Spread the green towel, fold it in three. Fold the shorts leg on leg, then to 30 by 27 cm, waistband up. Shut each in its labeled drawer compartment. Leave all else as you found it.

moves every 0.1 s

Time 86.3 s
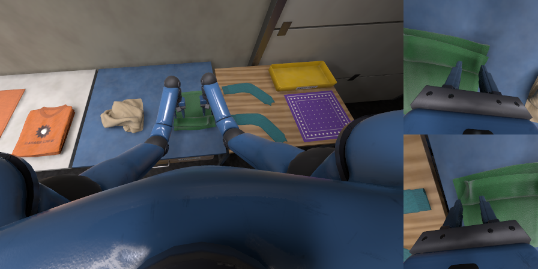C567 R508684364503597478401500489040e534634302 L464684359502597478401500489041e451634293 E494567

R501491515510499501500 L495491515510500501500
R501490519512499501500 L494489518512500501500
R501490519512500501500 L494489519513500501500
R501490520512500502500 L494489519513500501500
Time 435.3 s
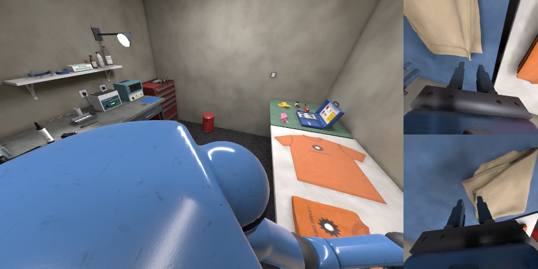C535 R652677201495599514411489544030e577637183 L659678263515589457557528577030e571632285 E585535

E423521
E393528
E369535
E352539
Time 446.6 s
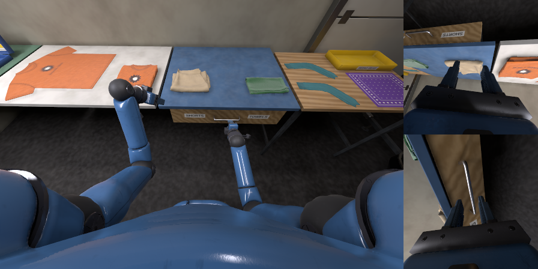C557 R544677386501550586500586450036e552652256 L442621380522577560406500535050e437637294 E500557

R500504506
R501506510
R501508512
R500509513
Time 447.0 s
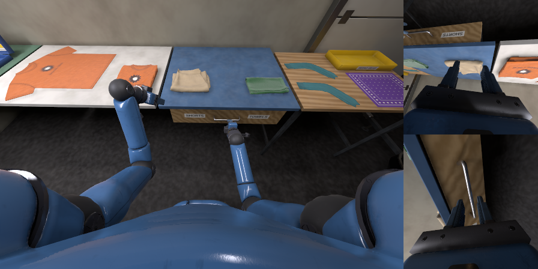C557 R544680391501550587500587450031e552651260 L442621380522577560406500535050e437637294 E500557

R500508514
R500508513
R500507513
R500508513
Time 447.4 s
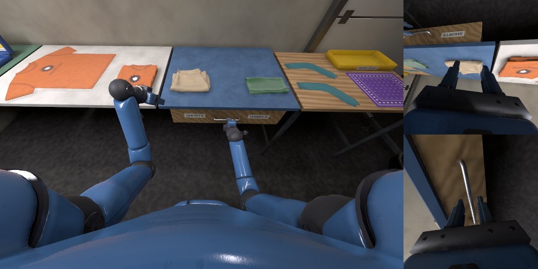C557 R544684397501550587500587450031e551650266 L442621380522577560406500535050e437637294 E500557

R500508514
R500508513
R500507512
R500506510
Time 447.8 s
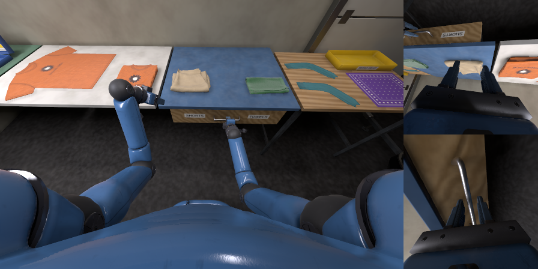C557 R544687403501550587500587450031e551648272 L442621380522577560406500535050e437637294 E500557

R500504507
R500502504
R500501501500499501500
hold
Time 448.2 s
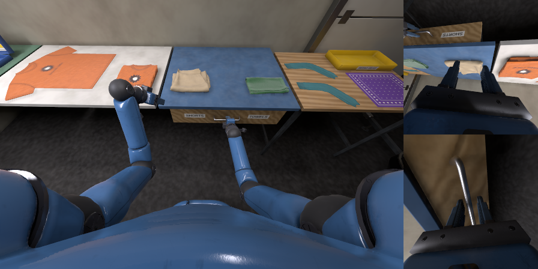C557 R544688405500550587499587450031e551647275 L442621380522577560406500535050e437637294 E500557

hold
R500499500500500500469
hold
hold
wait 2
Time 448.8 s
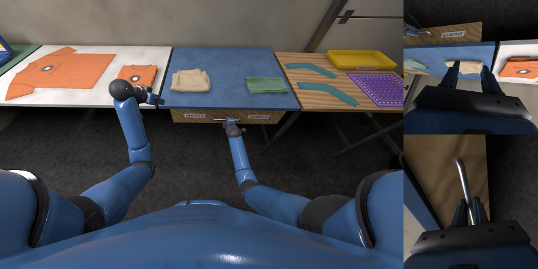C557 R544688405500550587499587450013e551647275 L442621380522577560406500535050e437637294 E500557

hold
hold
hold
R500501496
R500501492
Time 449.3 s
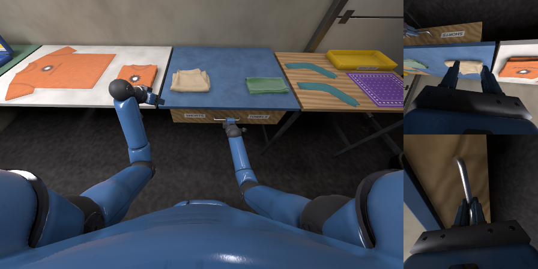C557 R544688404500550587499587450012e551647274 L442621380522577560406500535050e437637294 E500557

R500501485
R499501477
R499501472
R499501471
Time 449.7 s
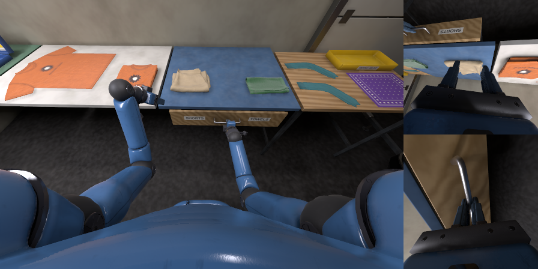C557 R544688397500550587499587450012e551649268 L442621380522577560406500535050e437637294 E500557

R499501472
R499501473
R499501473
R499502473
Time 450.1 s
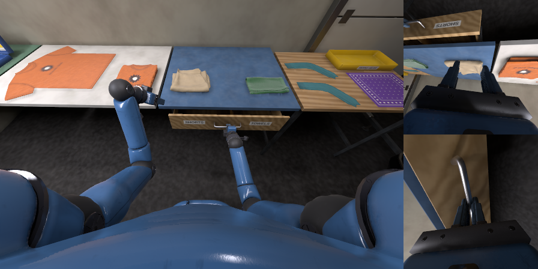C557 R544688388500549587499587451012e552651258 L442621380522577560406500535050e437637294 E500557

R499502473
R499502472
R499502472
R499502472
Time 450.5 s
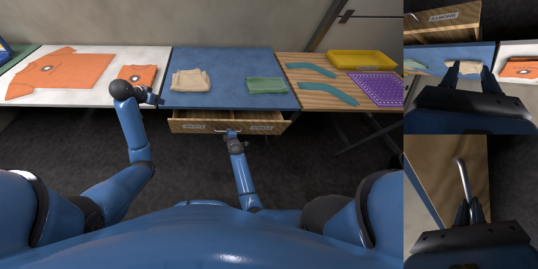C557 R543688379500549587499587451012e553652249 L442621380522577560406500535050e437637294 E500557

R499502472
R499502472499500500500
R499502473
R499502473
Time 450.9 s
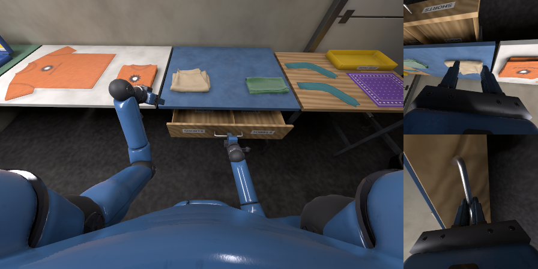C557 R543688370500549587500587451012e554652240 L442621380522577560406500535050e437637294 E500557

R499502472
R499502472
R499502472499500500500
R499502472
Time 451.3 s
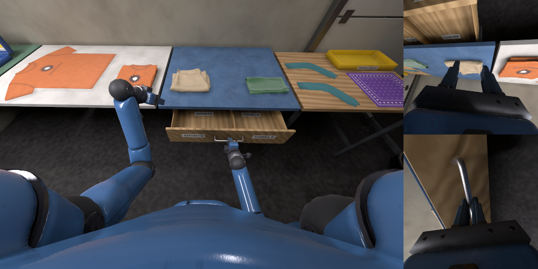C557 R543688362500549587500587451012e555651231 L442621380522577560406500535050e437637294 E500557

R499502472
R498502472
R498502472
R498502473
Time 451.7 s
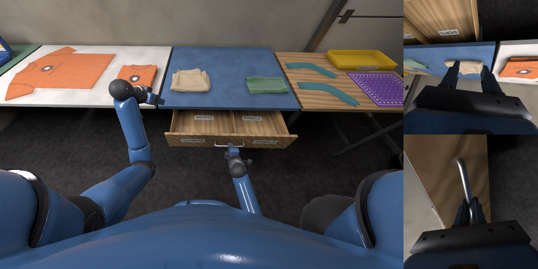C557 R543688352501549587500587451012e557649223 L442621380522577560406500535050e437637294 E500557

R499502475
R499502479
R499502484
hold
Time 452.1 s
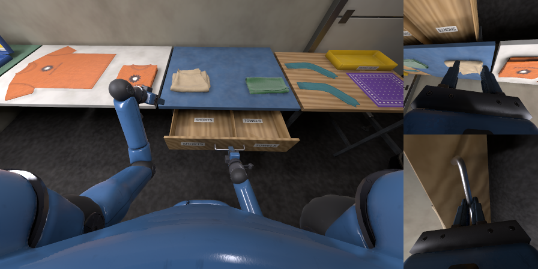C557 R543688346501549587500587451012e559647217 L442621380522577560406500535050e437637294 E500557

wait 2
R499502492
R499502490
R499502488
R499502487
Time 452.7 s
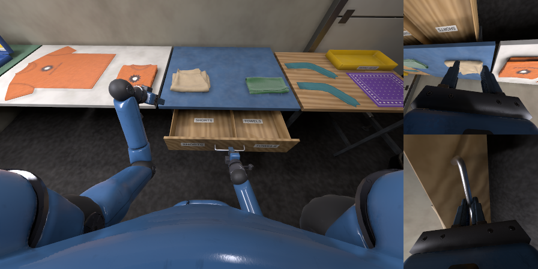C557 R543688345501549587500587451012e559647216 L442621380522577560406500535050e437637294 E500557

R499502486
R499502487
R499502487
R499502487
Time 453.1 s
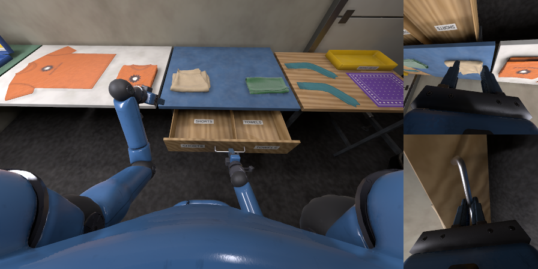C557 R543688342501549587500587451012e560646214 L442621380522577560406500535050e437637294 E500557

R499502487
R499502487
R499502487
R499501487
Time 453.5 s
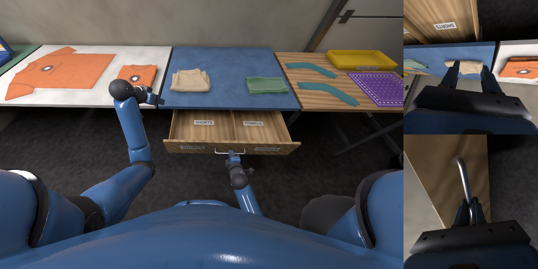C557 R543688340501549587500587451012e561645212 L442621380522577560406500535050e437637294 E500557

R499501487
R499501487
R499501487499500500500
R499501488
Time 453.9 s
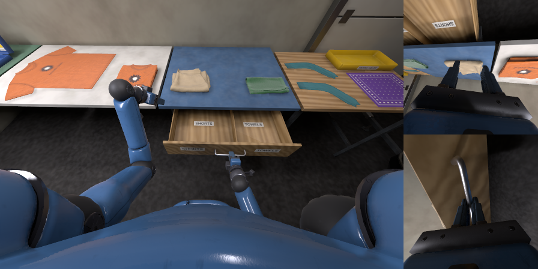C557 R543688337501549587500587451012e563644209 L442621380522577560406500535050e437637294 E500557

R499501488
R499501487500500500500
R499501487
R499501488
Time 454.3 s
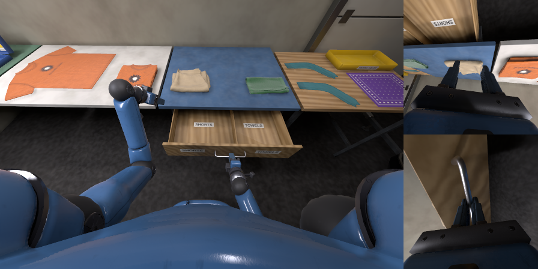C557 R543687335501548588500588452012e564643207 L442621380522577560406500535050e437637294 E500557

R499501488
R499501487
R499501487
R499501488
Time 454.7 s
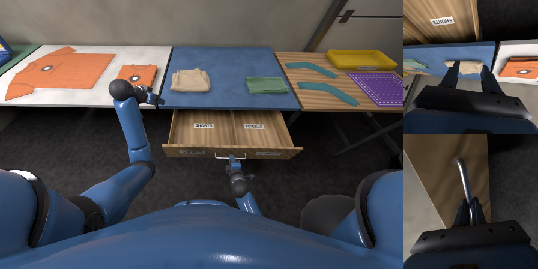C557 R543687332501548588500588452012e566642206 L442621380522577560406500535050e437637294 E500557

R499501488
R499501488
R499501487
R499501487
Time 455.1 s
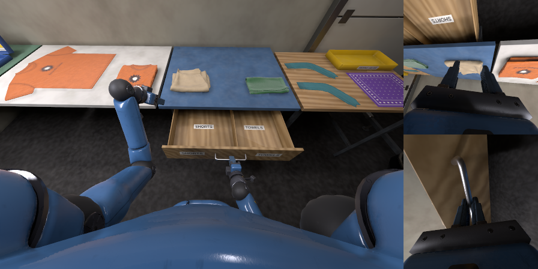C557 R542687329501548588500588452012e567641204 L442621380522577560406500535050e437637294 E500557

R499501487
R499501488
R499501488
R499501487500500501500
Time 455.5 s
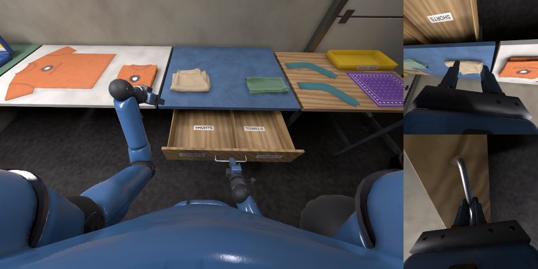C557 R542687327501548588500588452012e569640203 L442621380522577560406500535050e437637294 E500557

R499501487
R499501488
R499501488
R499501488
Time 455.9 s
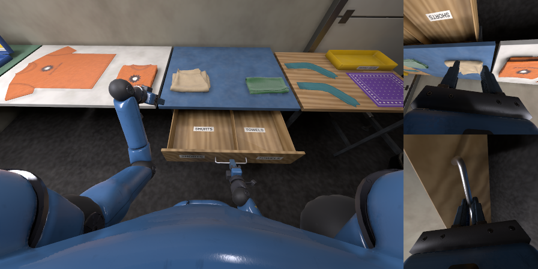C557 R542687324501547588499588453012e571638201 L442621380522577560406500535050e437637294 E500557

R499501488499500500500
R499501488
R499501488500500500500
R499500488
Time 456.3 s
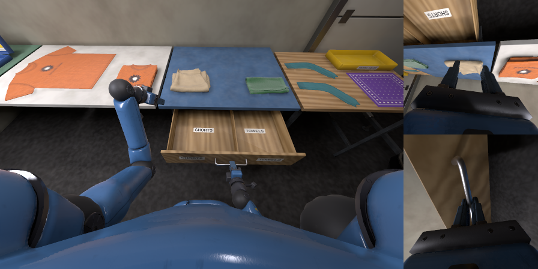C557 R542687322501547588499588453012e574637200 L442621380522577560406500535050e437637294 E500557

R499500488
R499500488
R499500488
R499500488
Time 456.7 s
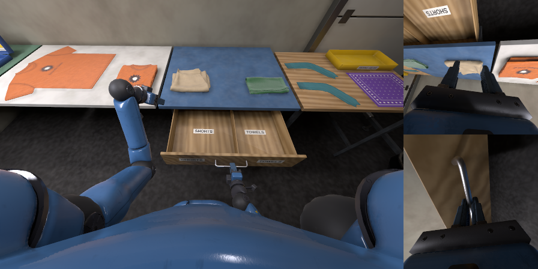C557 R542687319502547588499589453012e578636200 L442621380522577560406500535050e437637294 E500557

R499500489
R499500489
R499500488
R499500488
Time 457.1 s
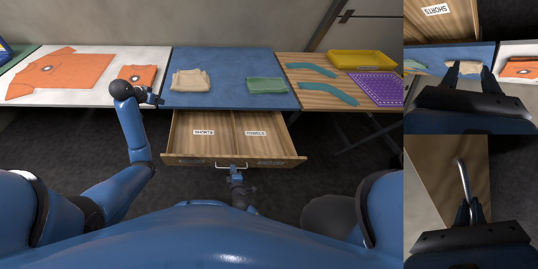C557 R542687317502547588499589453012e581635200 L442621380522577560406500535050e437637294 E500557

R499500488
R499500488
R499500489
R499500489
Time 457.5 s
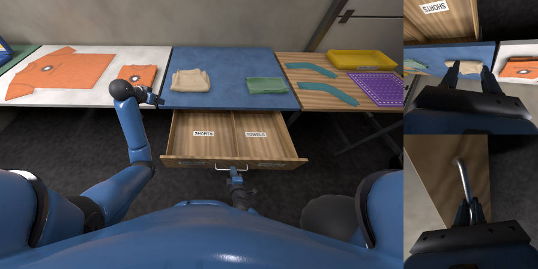C557 R542687314502547588499589453012e585633201 L442621380522577560406500535050e437637294 E500557

R499500490
hold
hold
R500499499500500500500
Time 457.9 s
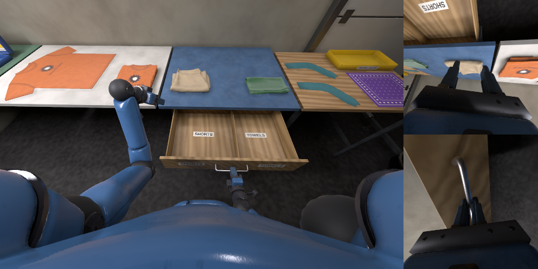C557 R542687313502547588499588453012e587633201 L442621380522577560406500535050e437637294 E500557

hold
hold
hold
hold
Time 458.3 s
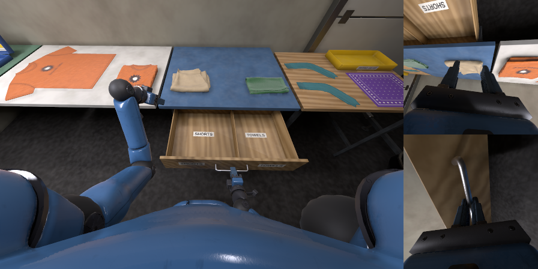C557 R542687313502547588500588453012e587633201 L442621380522577560406500535050e437637294 E500557

R500500500
hold
hold
hold
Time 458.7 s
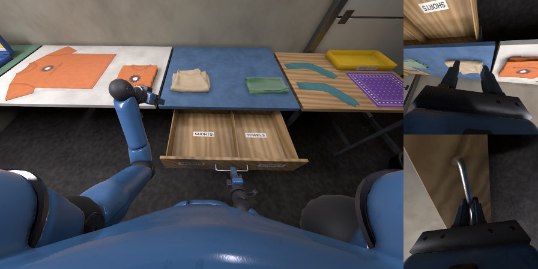C557 R542687314502547588500588453012e586633202 L442621380522577560406500535050e437637295 E500557

R500500500500500500523
hold
hold
hold
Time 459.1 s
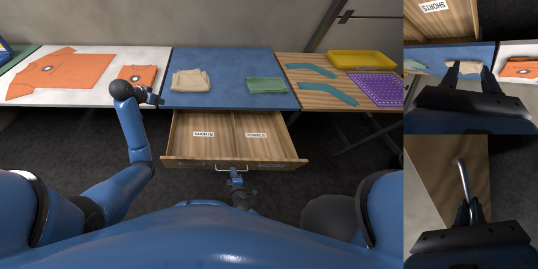C557 R542687314502547588500588453012e587633202 L442621380522577560406500535050e437637294 E500557

hold
hold
hold
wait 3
R500499496 L501500501
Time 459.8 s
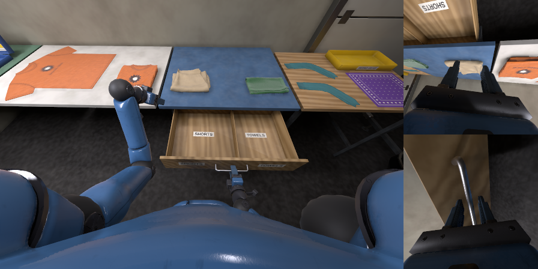C557 R542687314502547588500588453035e586633201 L442621380522577560406500535050e437637294 E500557

R499496486 L503501502499502501500
R499494479 L504501502499503502500
R499489480498499501500 L507502504499505504500
R497481485495499501500 L512504508498508506500
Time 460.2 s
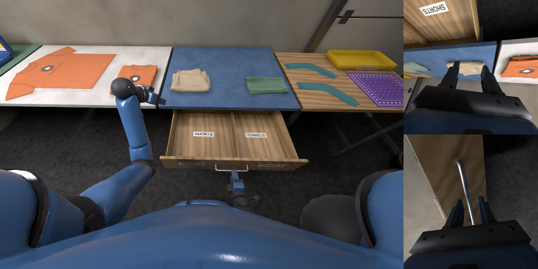C557 R542684306501548588499588452035e602629210 L444622382523578558408497539050e438636296 E500557

R491474493491500500500 L514506510497510507500
R483468503488500500500 L515507510497511508500
R478466511487500501500 L515506509498511508500
R478468516488500501500 L514505509498510507500
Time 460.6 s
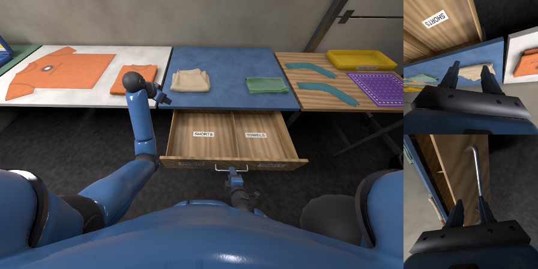C557 R536671306500562579499579438035e598632210 L451625386522583551417489554050e442633301 E500557

R480471523489500501515 L513505509498509507525
R482474530490501502500 L513505508498509507500
R486477534492502502500 L512504508498508506500
R491481535493501501500 L511504508498508506500
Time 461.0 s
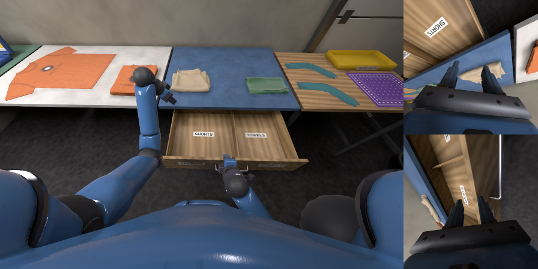C557 R528659319500573568496568427035e574646220 L457627390520587545426483565060e445630305 E500557

R495483536494501501540 L510504507498508506500
R497484538495502501500 L510503506498507505500
R498486539496502501500 L510504506498507505500
R498487541496501501500 L509504507498507505500
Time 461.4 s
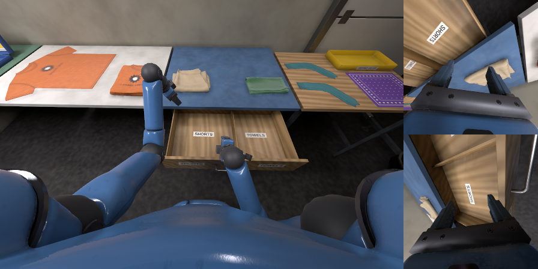C557 R526653336500578562493562422075e556652241 L461629393517590540436479574075e448627308 E500557

R498488542496501501500 L510503507498507505500
R499488542495502501500 L510503506498507505500
R499489542495502501500 L509503506499507506500
R499489542496501501500 L510504506499507506500
